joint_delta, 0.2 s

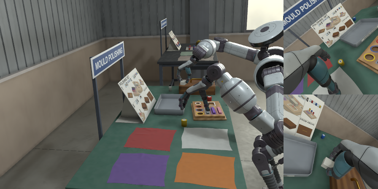R joints 139 24 -91 111 66 -94 94, 718 62 137, 1 -1 -100, 99 -17 1, 29, tips 22 35 153, 30 85 154, 5 85 154. L joints 17 63 59 121 77 -98 7, 490 610 146, 0 0 -100, -100 0 0, 119, tips 21 14 152, 30 -130 154, 6 -130 154. Torso joints 289. Base. Camera 111 2077 733, 41 -85 -31, -91 -42 -6

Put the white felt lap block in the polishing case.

R497480510545507499512485t501511497i500493498m501496499 L499498498500498501499500 T503
